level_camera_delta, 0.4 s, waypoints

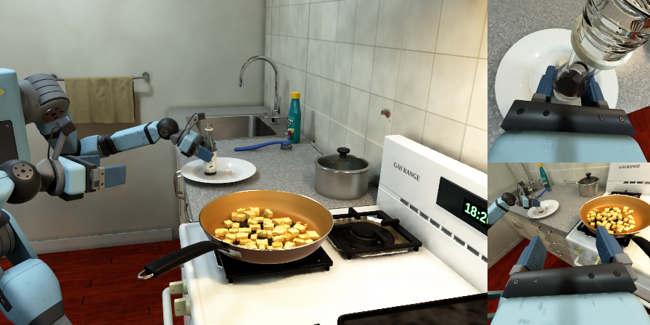R -281 290 802, 64 14 75, 76 0 -65, 85. L -116 446 1393, 86 50 -12, -14 1 -99, 44. Camera 527, 0 32 95, 100 0 0

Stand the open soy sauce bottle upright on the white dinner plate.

R500500500 L500502500499499500540
